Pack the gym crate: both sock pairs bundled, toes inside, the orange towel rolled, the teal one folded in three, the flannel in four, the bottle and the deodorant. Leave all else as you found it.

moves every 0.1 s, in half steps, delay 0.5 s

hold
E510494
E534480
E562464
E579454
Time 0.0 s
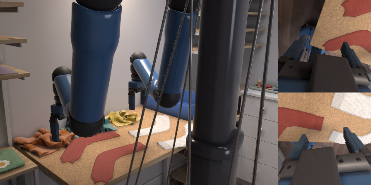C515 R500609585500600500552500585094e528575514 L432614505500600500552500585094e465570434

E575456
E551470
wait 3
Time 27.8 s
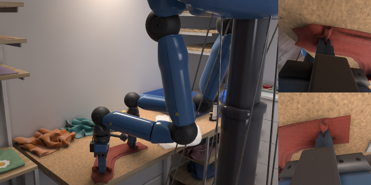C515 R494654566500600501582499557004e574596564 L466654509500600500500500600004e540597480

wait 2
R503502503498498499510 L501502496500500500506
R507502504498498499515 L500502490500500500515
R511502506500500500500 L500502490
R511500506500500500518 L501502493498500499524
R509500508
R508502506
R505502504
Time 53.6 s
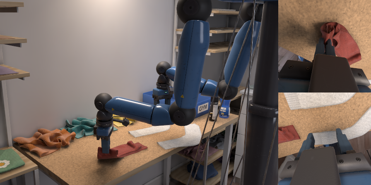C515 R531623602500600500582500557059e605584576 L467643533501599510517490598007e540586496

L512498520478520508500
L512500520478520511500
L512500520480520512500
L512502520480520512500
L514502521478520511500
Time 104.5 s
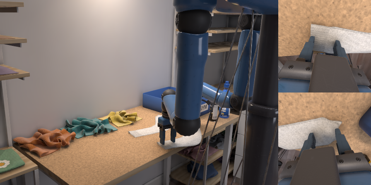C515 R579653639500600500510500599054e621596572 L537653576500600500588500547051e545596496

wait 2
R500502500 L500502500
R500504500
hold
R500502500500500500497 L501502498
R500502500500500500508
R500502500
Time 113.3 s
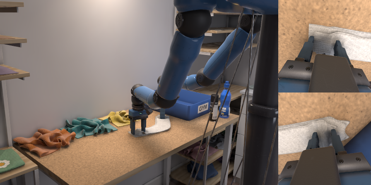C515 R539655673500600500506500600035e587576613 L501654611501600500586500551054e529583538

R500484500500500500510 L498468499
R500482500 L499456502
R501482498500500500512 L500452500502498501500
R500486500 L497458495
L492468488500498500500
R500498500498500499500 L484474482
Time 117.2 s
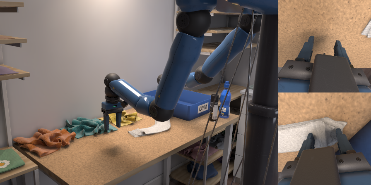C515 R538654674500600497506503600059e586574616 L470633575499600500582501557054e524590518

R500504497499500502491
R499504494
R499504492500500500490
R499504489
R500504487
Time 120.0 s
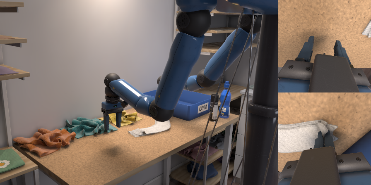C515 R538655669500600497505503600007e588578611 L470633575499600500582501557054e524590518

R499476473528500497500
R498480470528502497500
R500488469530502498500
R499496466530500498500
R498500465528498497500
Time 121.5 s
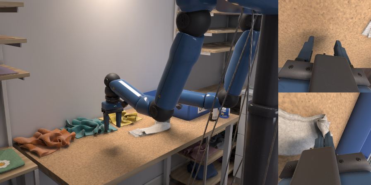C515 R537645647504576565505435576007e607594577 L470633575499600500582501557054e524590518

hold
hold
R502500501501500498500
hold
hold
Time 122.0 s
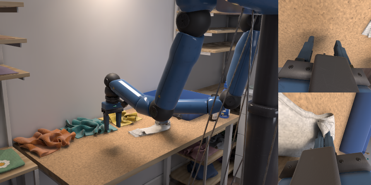C515 R536650640504565576505424564007e609594573 L470633575499600500582501557054e524590518

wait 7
R500498497500500500505
R500498497500500500511
R501498498
R501496498501500498520
R500496497
R500496497
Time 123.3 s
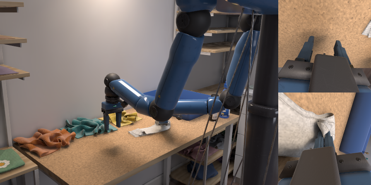C515 R536650640505564577504423564007e608594573 L470633575499600500582501557054e524590518

hold
hold
hold
hold
hold
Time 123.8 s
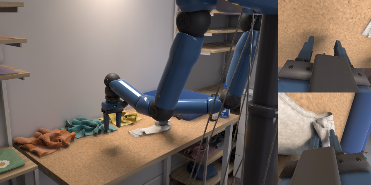C515 R536650640505564577504423564027e608594573 L470633575499600500582501557054e524590518

R499492489497500500500
R499482476493500499503
R497474469490500500500
R497470472487500503507
R498470483480500502500
R500474497473500501503
R499478507470500502500
R500478510470500502503
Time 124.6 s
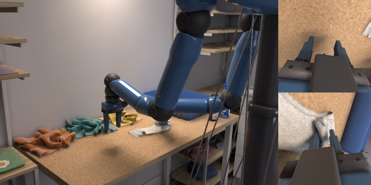C515 R536648637505566575503425566027e609595573 L470634575499600500582501557054e524590518

R500482513470500502500
R501488514470500502500
R503496515470500502500
R502500517469502503503
R500502518469502500500
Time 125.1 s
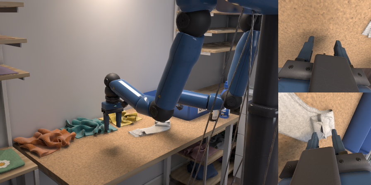C515 R536640634504580560504440580037e610595573 L470633575499600500582501557054e524590518

R501502521469500500500
R501504524470500502500
R501504527470500502503
R503504528470500502500
R503504531470500502500
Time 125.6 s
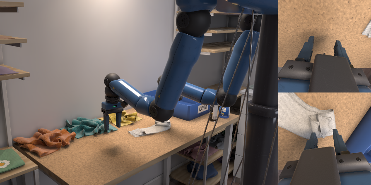C515 R536638638502594535506465594043e604593579 L470633575499600500582501557054e524590517

R501504527476500501500
R502502520483500502500
hold
hold
R500498497500500500500
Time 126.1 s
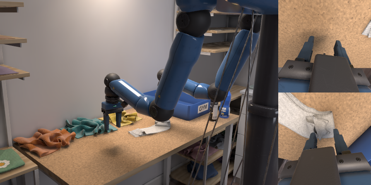C515 R536639644501600506506494600046e597589590 L470633575499600500582501557054e524590517

R500498500
L498500499
R500504500 L489500488500496500500
R500508500497498500500 L477500474500494500500
R500514500494498501500 L464500455500492500500
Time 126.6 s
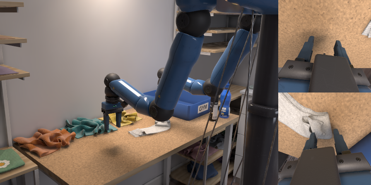C515 R537640649500600493506507600046e594586597 L470634575499600500582501557054e524590517

R498516499494498501500 L453500444500488500500
R500518497494496501500 L448502440500488500500
R501518498494496501500 L448502440500488500500
R500520500494498501500 L448502440498488499500
R500522500494498501500 L448502440498488499500
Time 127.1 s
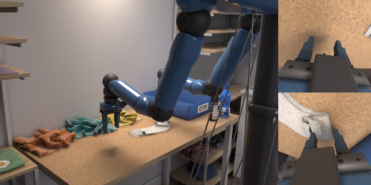C515 R537641649500600492505508600046e594586598 L467634572499600500581501558054e523590517

R501522498 L448502440500492500500
R500522500497498500500 L446502440
R500522500 L446504440499498502500
R500522500 L449504443
R501520498 L460504454
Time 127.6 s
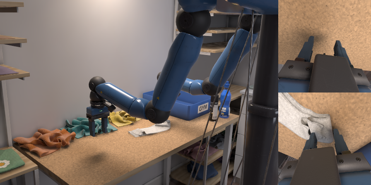C515 R536646649500599486502514599046e593585600 L454634556500600500574500567054e519590512

R500514500 L471502469
L485500483
hold
R501502498
hold
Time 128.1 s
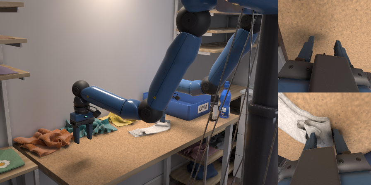C515 R537652649500599484501516599046e592584601 L439635540500600500571500570054e512588509

L500500500
R501502498500500500489
R501502496496500499500
R502502491488500498482
R502502491484500500500
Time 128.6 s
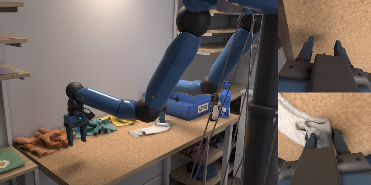C515 R537654649500599484501516599046e592584601 L435636536500600500571500570054e509587508

R501502496484500500476
R500500497484500500500
R501500498486500501491
R501502498487500500500
R501502498487500500493
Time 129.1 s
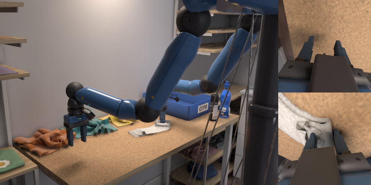C515 R537654648500598478501522598042e591583603 L435636536500600500571500570054e509587508

R501502498489500501493
R503502500493500499495
R503502500496500499495
hold
hold
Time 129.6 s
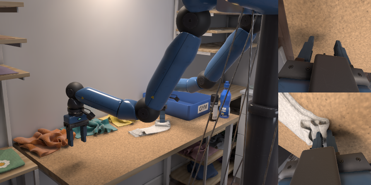C515 R536654646500593464501536593010e588579609 L435636536500600500571500570054e509587508

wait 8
L502500501
R504504501 L504500501 B501501500
R507504504 L506498502 B501503500
R512502504 L509500505 B502505500
R515502504 L512502504 B503506500
R516504505 L515500504 B504507500
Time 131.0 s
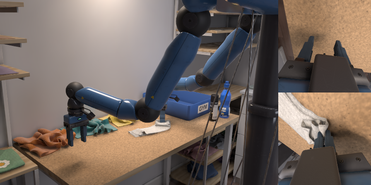C515 R537654646499591459501541591008e586576612 L435636536500600500571500570054e509587508

R518504507 L516500505 B504508500
R522502508 L519500508 B504509500
R524502509 L521500509 B504510500
R524504509 L524500509 B505511500
R528502510 L525500507 B506512500
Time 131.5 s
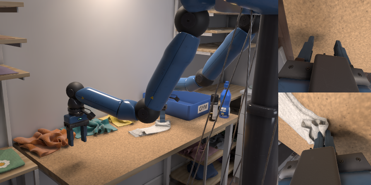C515 R537654646499591459501541591008e586577611 L436636536500600500571500570054e509588507

R530502511 L526500509 B506512500
R530504511 L527500511 B506513500
R532504511 L530498511 B506514500
R532502511 L532500511 B507515500
R534502512 L532502511 B507515500
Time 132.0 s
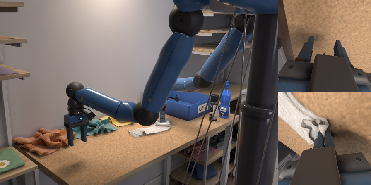C515 R537654646499591459501541591008e583579609 L436636536500600500571500570054e508590505

R534504512 L530500511 B507515500
R534504512 L531500512 B507515500
R534502512 L531498512 B507515500
R534502512 L532500511 B507514500
R534502512 L530500511 B507514500
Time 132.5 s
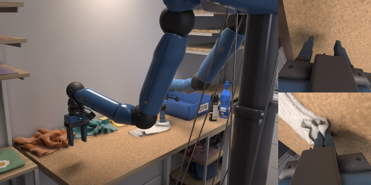C515 R537654646499591459501541591008e580581606 L436636536500600500571500570054e506592501

R531502512 L530500511 B506514500
R531504512 L530500511 B506514500
R530502511 L528500510 B506513500
R528502510 L525498510 B506512500
R526504509 L524500509 B505511500
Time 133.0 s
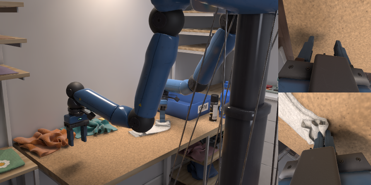C515 R537654646499591459501541591008e575582603 L436636536500600500571500570054e503593497

R524504509 L522500508 B505511500
R524502509 L522498508 B505510500
R519502508 L518500507 B504508500
R516502505 L515500507 B503507500
R515502507 L513498506 B503506500
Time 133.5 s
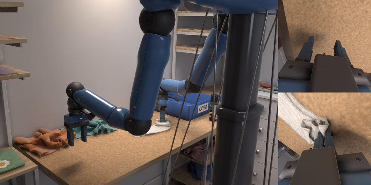C515 R537654647499591459501541591008e571583600 L436636536500600500571500570054e500594493

R513502506 L510498503 B502505500
R509502505 L507500504 B501503500
B501502500
hold
R503504503
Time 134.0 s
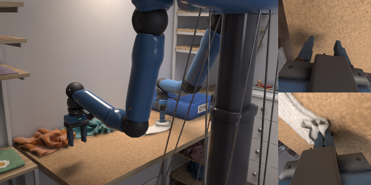C515 R537654646499591459501541591008e568583599 L436636536500600499571500570054e498595490

hold
R502502501
hold
hold
R498490499506502499500
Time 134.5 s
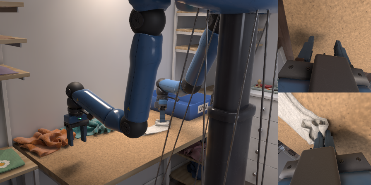C515 R537654646499591459501541591008e567583598 L435636536500600500571500570054e497595489

R498478496514506499500
R498468490523508498500
R494462485528512497500
R491464482528516497500
R491470482527518496500
R491474482525520495500
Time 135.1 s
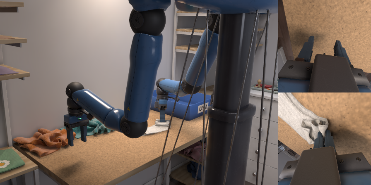C515 R537653646499592460502540592008e567584597 L435636536500600500571500570054e497595489

R491478480522524495500
R489480478522524495500
R489484478522524495500
R489488478523524493500
R488492480522524492500
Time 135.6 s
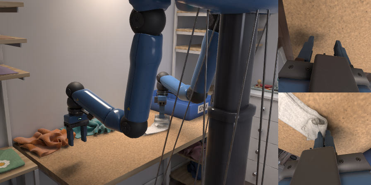C515 R535644643498599484514516598008e572591581 L435636536500600500571500570054e497595489

R485498480522522489500
R485502480520522488500
R484502479520524488500
R485502477520524488500
R485502477520524488500
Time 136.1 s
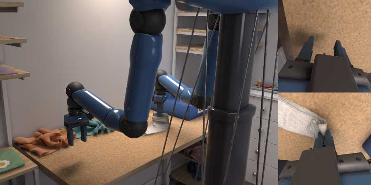C515 R532639637503600505536494593008e575594569 L435636536500600499571500570054e497595489

R484502479519524487500
R484502479520522485500
R484506479518522484500
R485508483518520481500
R484510485519518480500
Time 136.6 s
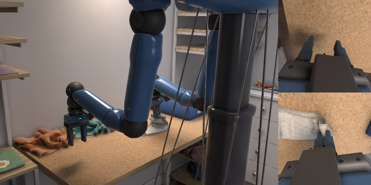C515 R528639631517596523553472580008e576595564 L435636536500600499571500570054e497595489

R484516485518516478500
R485518483518516478500
R486522486518516478500
R484522487518516478500
R486518489514514483500
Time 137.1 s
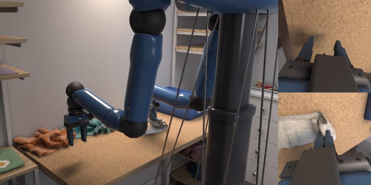C515 R524641626537587534562450561008e570594564 L435636536500600499571500570054e497595489

R491514492512510489500
R498508496
hold
R501500498500500500500
hold
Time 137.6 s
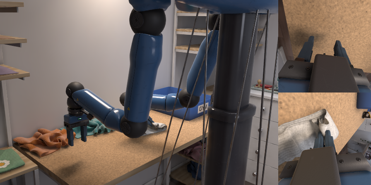C515 R519646622559570541557428541008e557591567 L435636536500600499571500570054e497595489

hold
hold
hold
R500498500500500500510
R498496499
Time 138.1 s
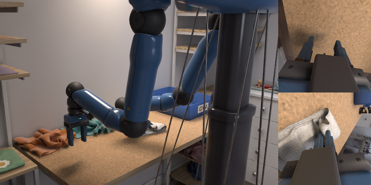C515 R518648621564565541555424535008e552589568 L435636536500600499571500570054e497595489

R498496499
R498496499501500498510
R498496499
R498496499
hold
